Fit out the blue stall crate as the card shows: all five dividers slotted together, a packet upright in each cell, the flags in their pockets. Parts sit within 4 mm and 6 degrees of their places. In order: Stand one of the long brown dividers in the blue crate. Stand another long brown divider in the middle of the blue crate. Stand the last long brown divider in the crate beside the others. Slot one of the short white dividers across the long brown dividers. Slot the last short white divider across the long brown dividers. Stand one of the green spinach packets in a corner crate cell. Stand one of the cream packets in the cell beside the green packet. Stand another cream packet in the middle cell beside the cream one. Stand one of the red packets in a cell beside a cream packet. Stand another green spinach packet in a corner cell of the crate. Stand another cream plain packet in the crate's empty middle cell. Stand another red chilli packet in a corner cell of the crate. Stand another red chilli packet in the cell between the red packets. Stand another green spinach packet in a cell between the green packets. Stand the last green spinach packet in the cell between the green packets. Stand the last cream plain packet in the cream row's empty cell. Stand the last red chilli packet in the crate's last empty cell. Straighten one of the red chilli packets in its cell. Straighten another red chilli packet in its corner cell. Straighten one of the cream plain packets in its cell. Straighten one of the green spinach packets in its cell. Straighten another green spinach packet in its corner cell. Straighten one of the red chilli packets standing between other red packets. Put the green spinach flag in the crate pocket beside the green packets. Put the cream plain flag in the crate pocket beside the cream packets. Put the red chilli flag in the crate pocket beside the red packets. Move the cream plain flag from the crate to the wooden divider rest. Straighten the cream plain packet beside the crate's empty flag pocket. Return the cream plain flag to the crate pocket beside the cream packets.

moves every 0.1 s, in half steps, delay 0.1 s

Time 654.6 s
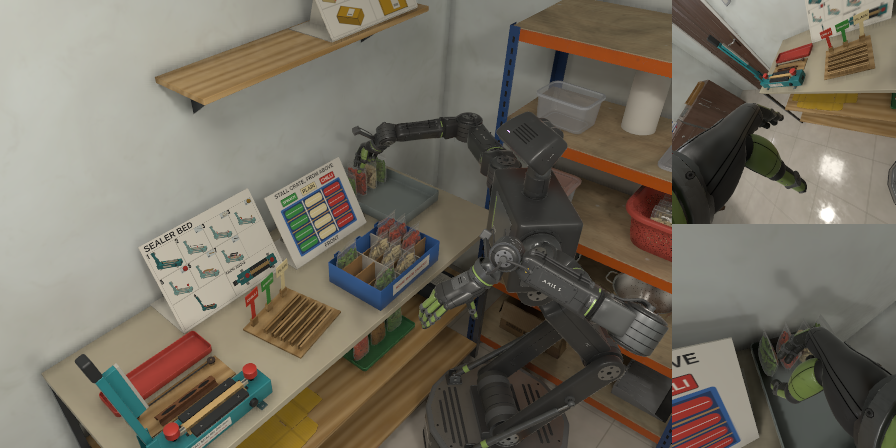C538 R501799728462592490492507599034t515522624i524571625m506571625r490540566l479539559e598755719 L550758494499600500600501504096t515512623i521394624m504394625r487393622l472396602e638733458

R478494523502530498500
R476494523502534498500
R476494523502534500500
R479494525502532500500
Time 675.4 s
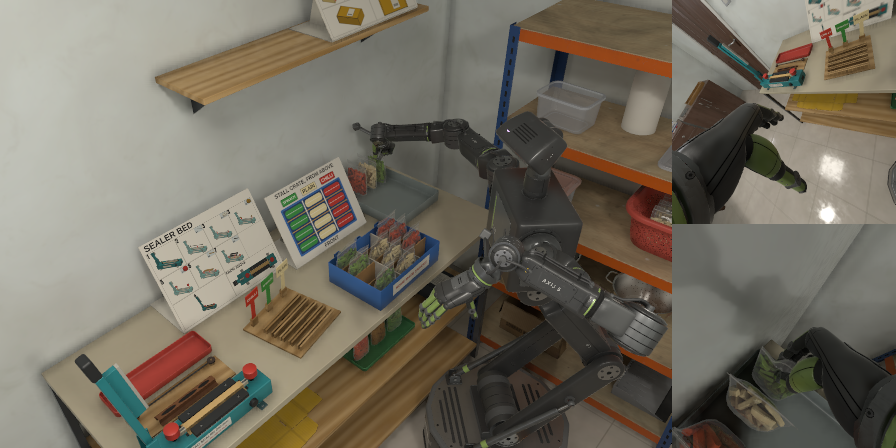C538 R520818776481597515545495589003t515537625i521555625m504554625r490540566l479539559e588760716 L550758494499600500600501504096t515512623i521394624m504394625r487393622l472396602e638733458

R502424498
R502410498
R502400500500502500500e498474500 Le498500500
R502396498
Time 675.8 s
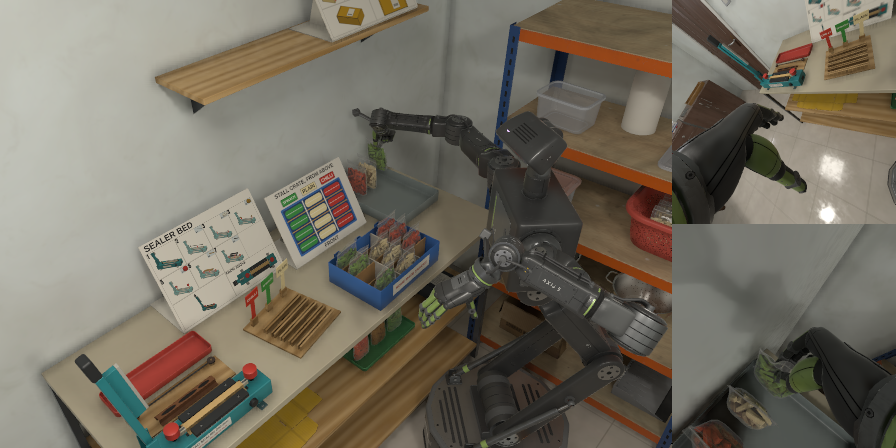C538 R520801776480597515545495589002t515537625i521555625m504554625r490540566l479539559e589757717 L550758494499600500600501504096t515512623i521394624m504394625r487393622l472396602e638733458

R499396488500498500500
R499404474500492498500
R496434442500484500500
R495466409500476500500
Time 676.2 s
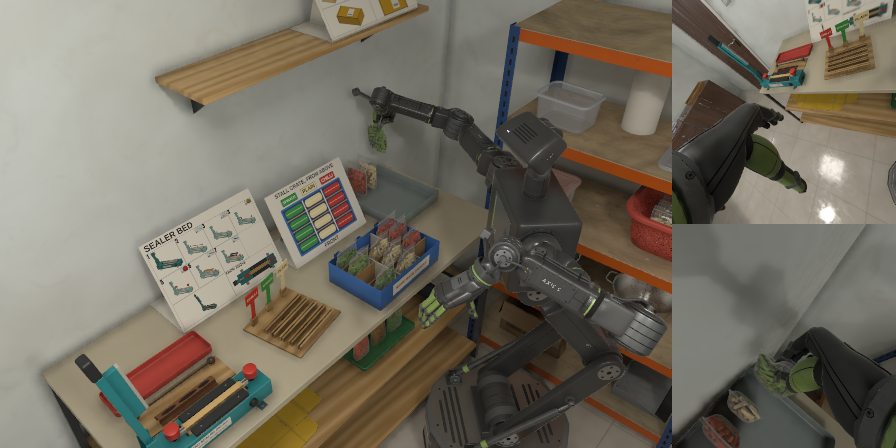C538 R519780771480597514542496591002t515537625i521555625m504554625r490540566l479539559e589752716 L550758494499600500600501504096t515512623i521394624m504394625r487393622l472396602e638733458

R497486396500472500500
R496496393500472500500
R494500393498472500500
R494500393498470498500
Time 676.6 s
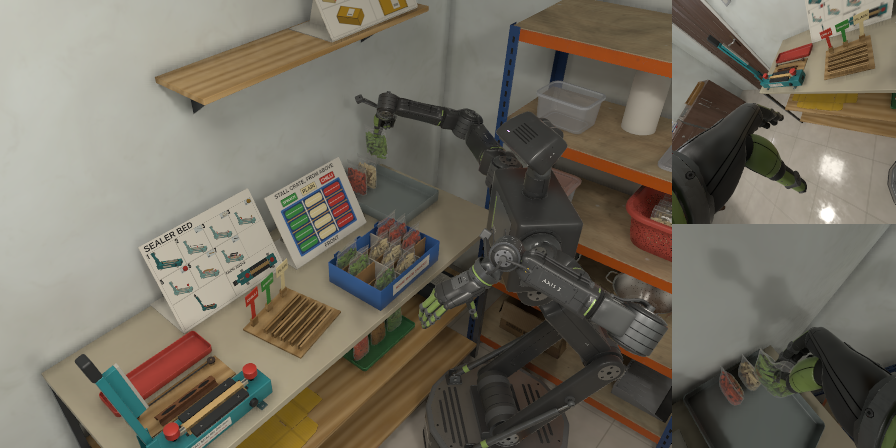C538 R518777749477597510522495597002t515537625i521555625m504554625r490540566l479539559e597753719 L550758494499600500600501504096t515512623i521394624m504394625r487393622l472396602e638733458

R494500393498470498500
R494500393498472500500
R494500391498472500500
R494500391498470498500
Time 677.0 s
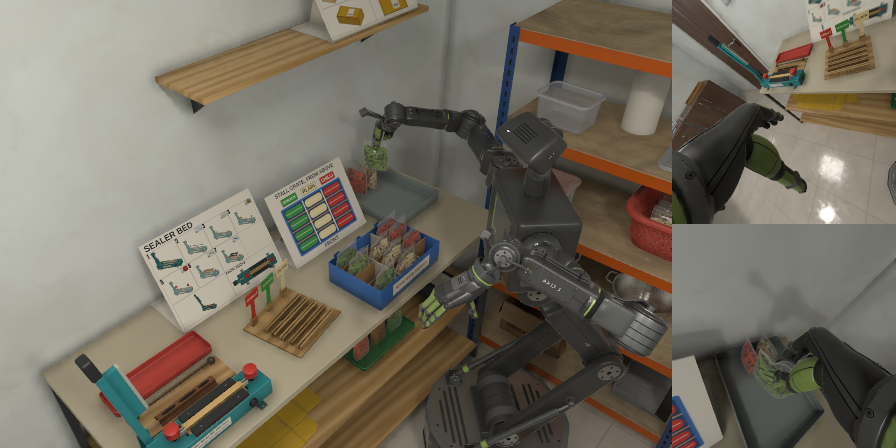C538 R517777726476597505501495600002t515537625i521555625m504554625r490540566l479539559e599753719 L550758494499600500600501504096t515512623i521394624m504394625r487393622l472396602e638733458

R494500393500470498500
R494502393500470498500e478490492
R492500393498470500500e472488492
R492498393498472500500e463490489
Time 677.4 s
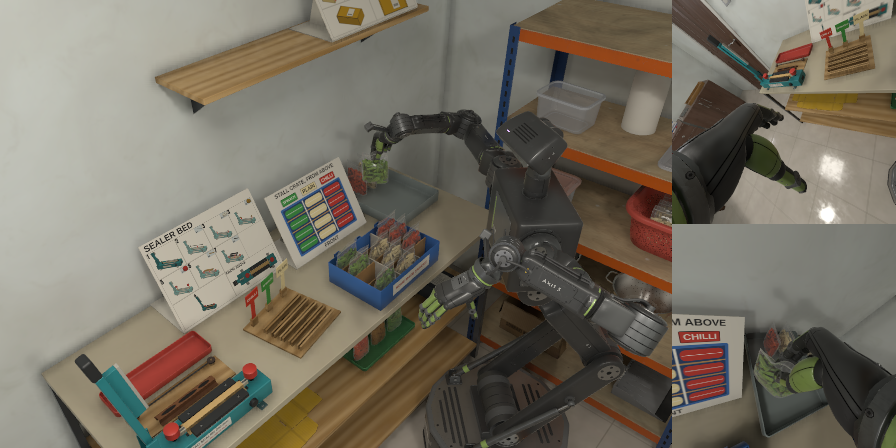C538 R516777702476597500478494597002t515537625i521555625m504554625r490540566l479539559e595752718 L550758494499600500600501504096t515512623i521394624m504394625r487393622l472396602e638733458

R494500393498472498500e456490487
R494498393498470498500e454490485
R494498395500470500500e449490480
R494500395500472500500e444486475
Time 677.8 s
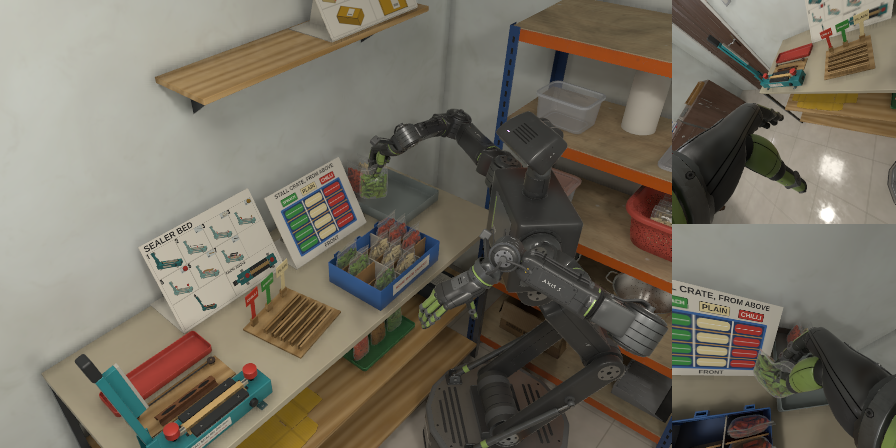C538 R514777678477597494457495590002t515537625i521555625m504554625r490540566l479539559e586750715 L550758494499600500600501504096t515512623i521394624m504394625r487393622l472396602e638733458

R494498395498472500500
R494498395498472498500
R495498397500470500500
R495498397500470500500e440484455
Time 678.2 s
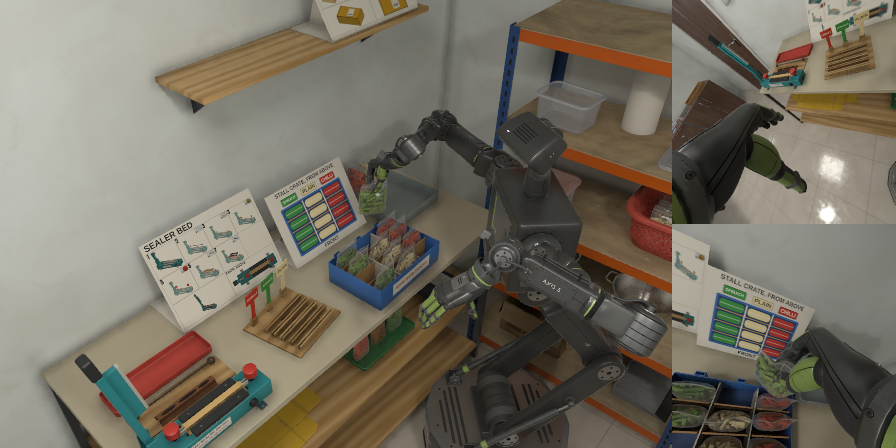C538 R513777655478597489439495579002t515537625i521555625m504554625r490540566l479539559e572747709 L550758494499600500600501504096t515512623i521394624m504394625r487393622l472396602e638733458

R494498395498472500500e445466452
R494498395498472500500e446468448
R495496397500472500500e445478442
R495498397500472500500e447486440
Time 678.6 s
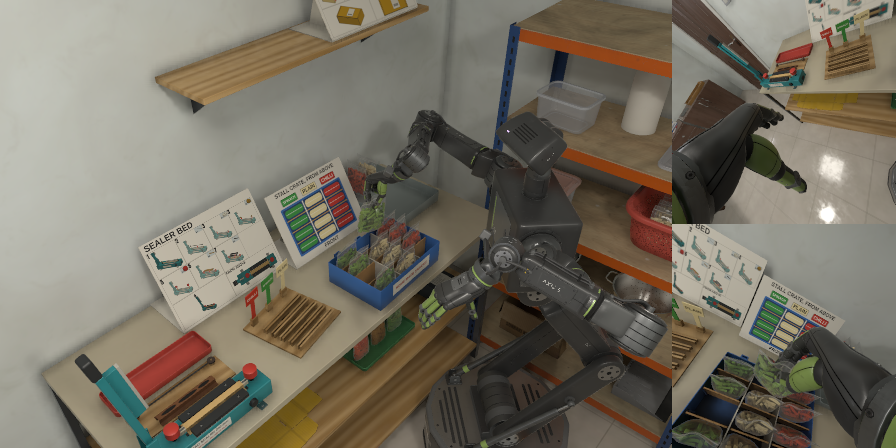C538 R511777632481597485423495564002t515537625i521555625m504554625r490540566l479539559e559742698 L550758494499600500600501504096t515512623i521394624m504394625r487393622l472396602e638733458

R493502397498470500500e452490436
R494512405498472500500
R499538435500480500500
R499560465500490500500
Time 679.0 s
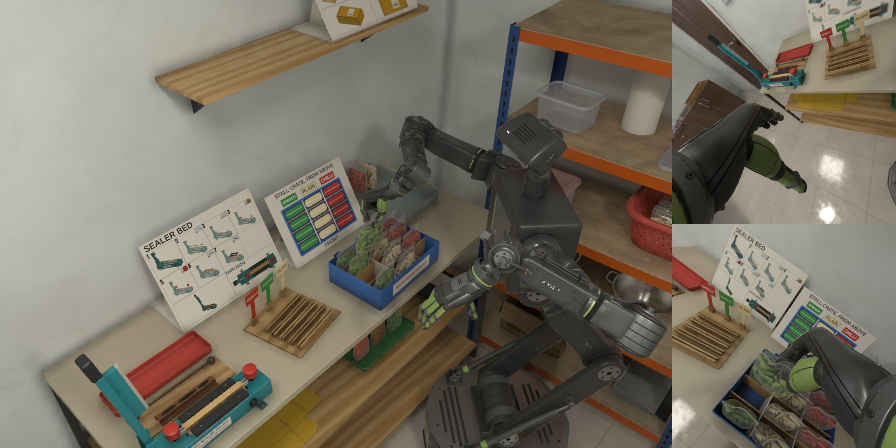C538 R510779610485597481412496547002t515537625i521555625m504554625r490540566l479539559e548740684 L550758493499600501600501504096t515512623i521394624m504394625r487393622l472396602e638733458

R500562490
R502550502
R503526504
R502506502
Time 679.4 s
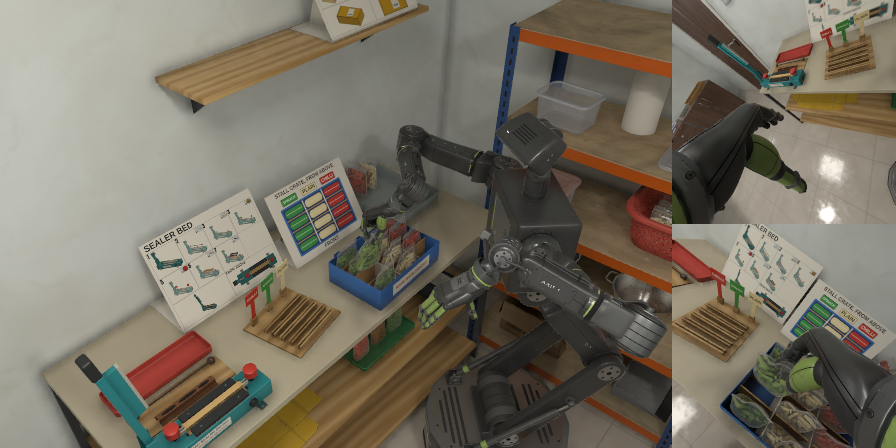C538 R510792607486597481411496545002t515537625i521555625m504554625r490540566l479539559e545746681 L550758494499600501600501504096t515512623i521394624m504394625r487393622l472396602e638733458

hold
hold
hold
hold
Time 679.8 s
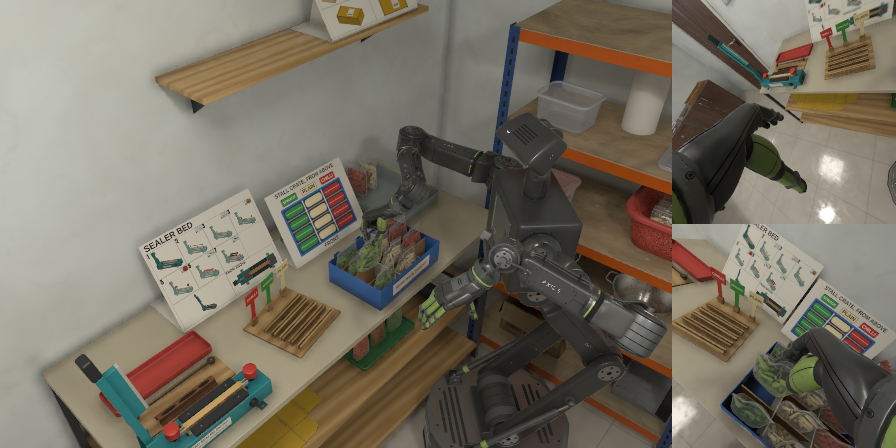C538 R510792607486597481411496545002t515537625i521555625m504554625r490540566l479539559e545747681 L550758493499600501600501504096t515512623i521394624m504394625r487393622l472396602e638733458

hold
R501498506
R502498508
hold
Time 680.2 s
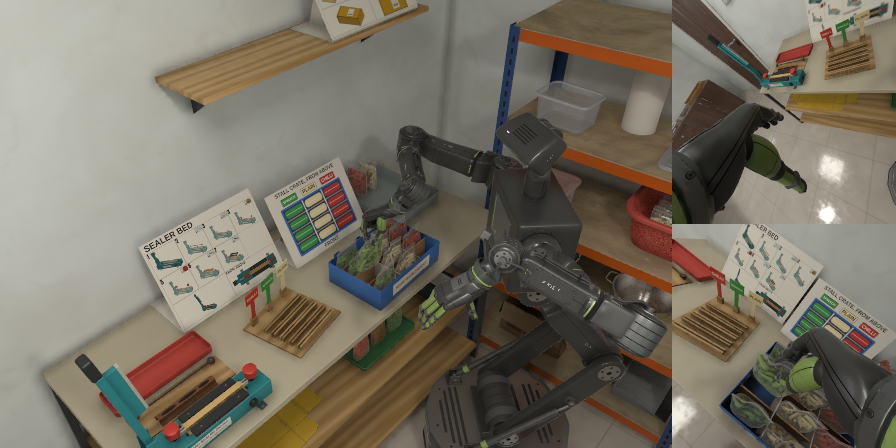C538 R510792607486597481411496545002t515537625i521555625m504554625r490540566l479539559e545747682 L550758493499600501600501504096t515512623i521394624m504394625r487393622l472396602e638733458

hold
R502498502
R502500502500498500500
R506502501498494500500
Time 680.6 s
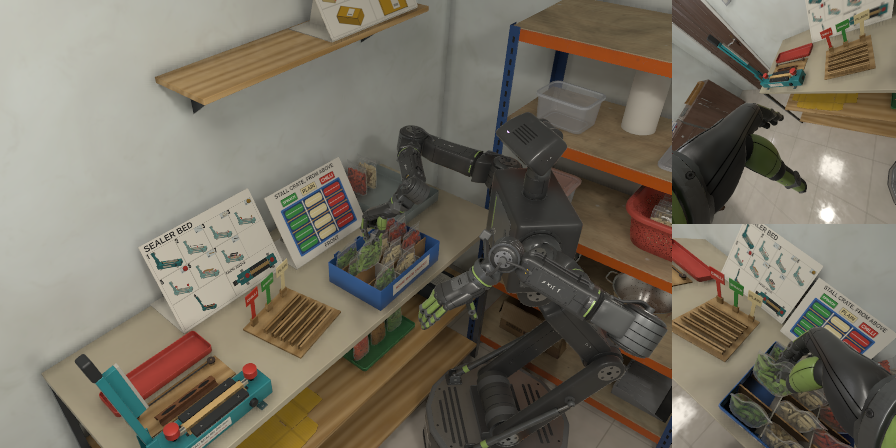C538 R510792607486597481411496545002t515537625i521555625m504554625r490540566l479539559e545747682 L550758494499600501600501504096t515512623i521394624m504394625r487393622l472396602e638733458

R508504500498490498500
R508504498500490498500
R506504499500490498500
R506506499498490498500
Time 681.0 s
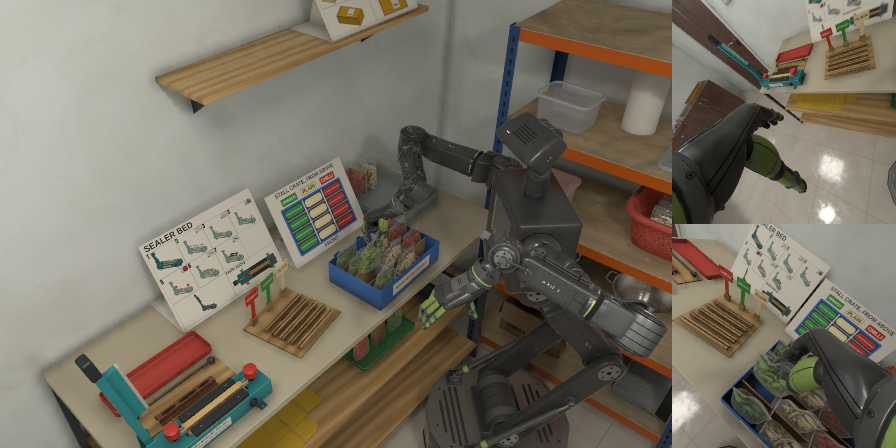C538 R511793607488597479408497538002t515537625i521555625m504554625r490540566l479539559e546748684 L550758494499600501600501504096t515512623i521394624m504394625r487393622l472396602e638733458

R504508501498494498500
R503514504498498498500e504504507
R501518504497500496500e503502504
R500518502497500496500
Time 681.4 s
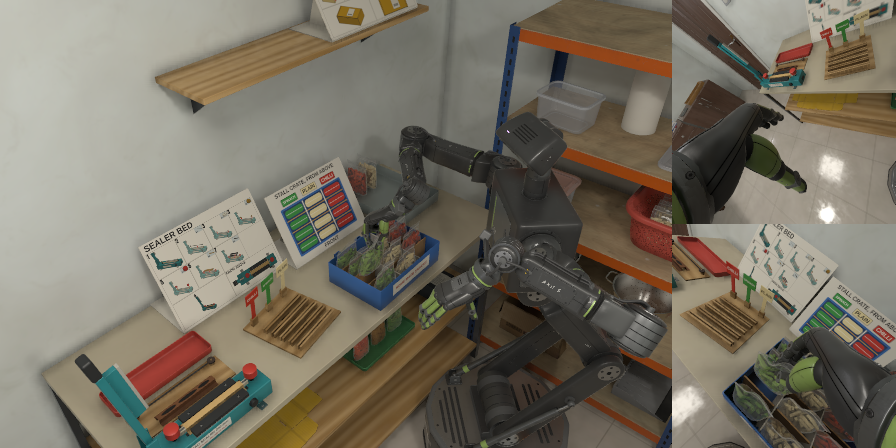C538 R512796606490597477406499535002t515537625i521555625m504554625r490540566l479539559e547749685 L550758494499600501600501504096t515512623i521394624m504394625r487393622l472396602e638733458

R499520504497500496500
R497530507495500495500
R495538507492500491500
R494544509487500488500
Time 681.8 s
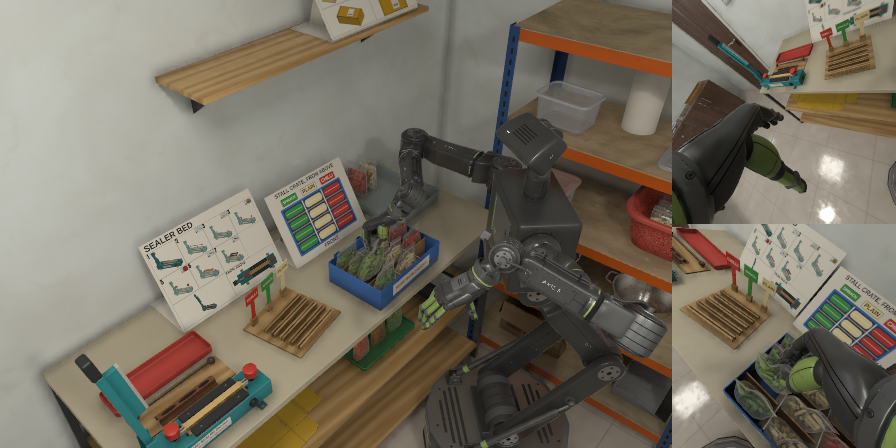C538 R511802607494596474406504535002t515537625i521555625m504554625r490540566l479539559e548752687 L550758493499600501600501504096t515512623i521394624m504394625r487393622l472396602e638733458

R494548511485500489500
R496556511488500492500
R500556508493500495500
R501546504
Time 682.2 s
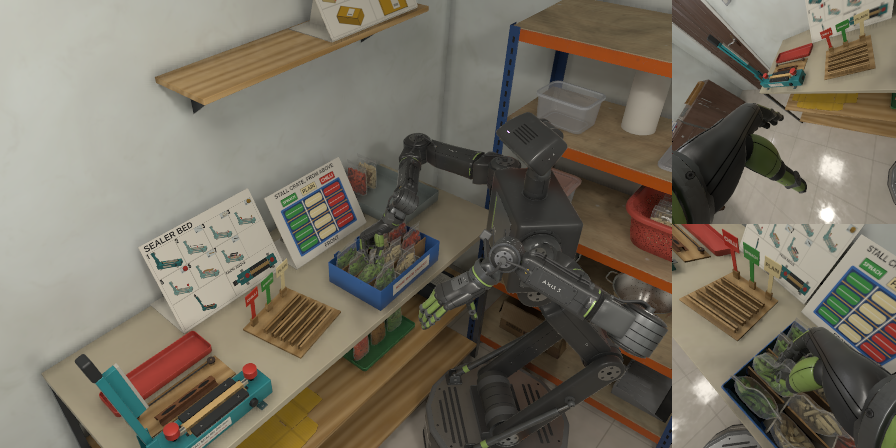C538 R511813608502594466407514534002t515537625i521554625m504553624r490540566l479539559e551759691 L550758494499600501600501504096t515512623i521394624m504394625r487393622l472396602e638733458

R498532502498500500500e502512502
hold
R500500502
hold
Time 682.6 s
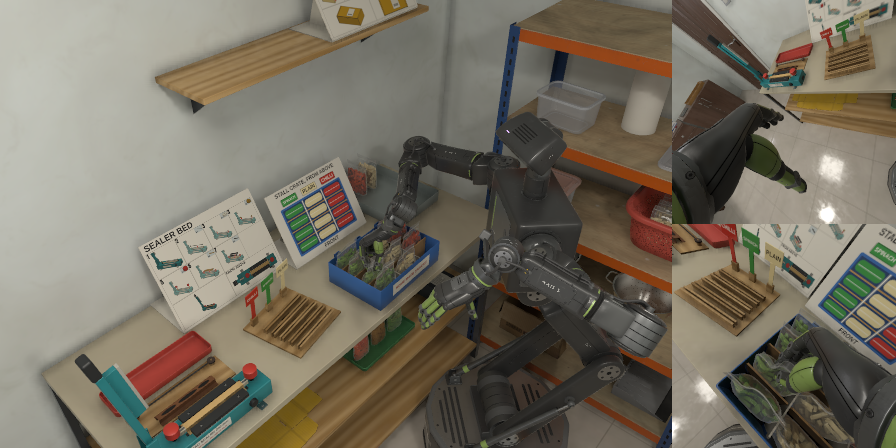C538 R510819608502593465407515534002t514537625i521554625m504554624r490540566l479539559e552763691 L550758494499600501600501504096t515512623i521394624m504394625r487393622l472396602e638733458

R502498502
hold
hold
hold
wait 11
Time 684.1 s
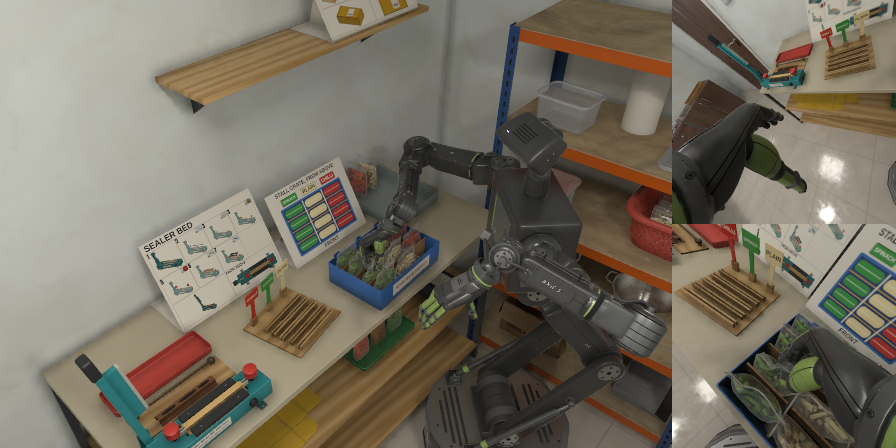C538 R510819608502593465407514534002t514537625i521554625m504554624r490540566l479539559e552763691 L550758494499600501600501504096t515512623i521394624m504394625r487393622l472396602e638733458

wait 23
Rt501491500i503510500m502511501
Rt501482499i503520499m503521500
R502496502t501482499i503521499
R502492502t500491500i501509500m501508500
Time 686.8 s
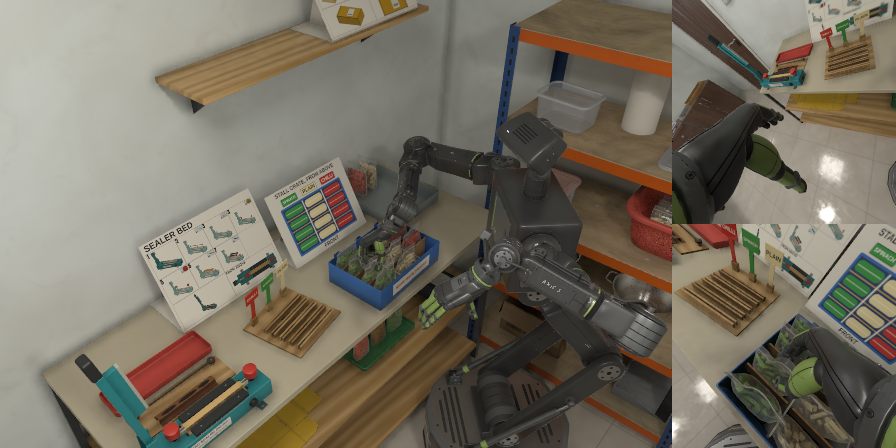C538 R510819608502593465407514534027t515526624i524568625m507568625r490540566l479539559e552763691 L550758494499600501600501504096t515512623i521394624m504394625r487393622l472396602e638733458

R500470502t500499501i500500501
R501444504500502500500m499498501
R502424518500506500500t500502500
R502420536502510500500i499499500e517456521 Le498500500
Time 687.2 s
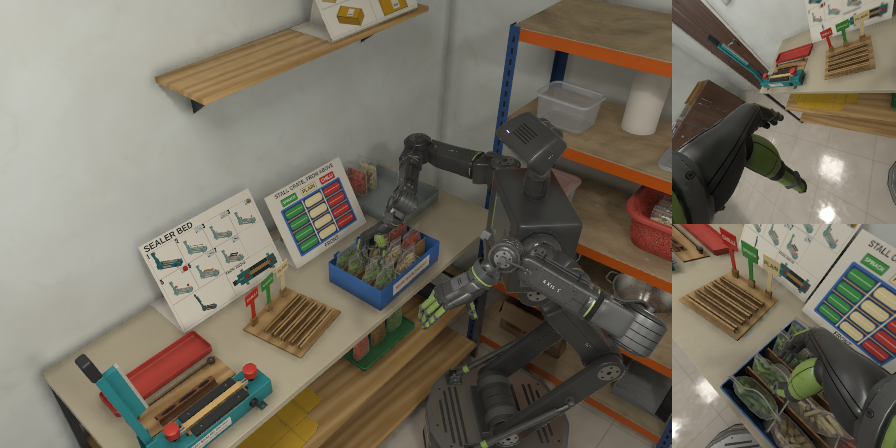C538 R510811609501593464407514535035t515522625i524572625m507572625r490540566l479539559e552760692 L550758494499600501600501504096t515512623i521394624m504394625r487393622l472396602e638733458

R502448567502518500500e534468538
R503480591504528499500e547486549
R504496605504532499500e556498552
R502498606504532499500e557498547
